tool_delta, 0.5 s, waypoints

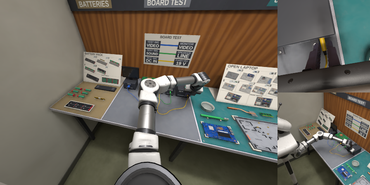R 402 501 563, 10 92 39, 97 0 -24, 16. Base. Camera 557, 0 65 76, 100 0 0

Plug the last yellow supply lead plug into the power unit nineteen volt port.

R497501490500500500507 B500500500
